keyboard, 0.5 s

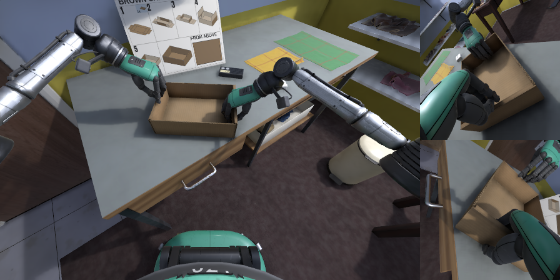R 87 421 379, -7 100 1, -100 -7 5, 6, tips 16 39 124, 22 59 125, 4 60 125, -12 63 121, -28 59 110. L -181 349 413, 9 100 1, -100 9 3, 0, tips 15 -49 117, 26 -53 126, 4 -47 123, -13 -50 121, -27 -53 109. Base. Head 0 44. Camera 1217, 0 83 57, 100 0 0

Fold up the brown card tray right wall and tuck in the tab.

R> x6 thumb 1 15 -7 index -1 -9 -3 middle 1 -4 -1 ring 0 -2 -1 L> d1 f2 index 0 1 0
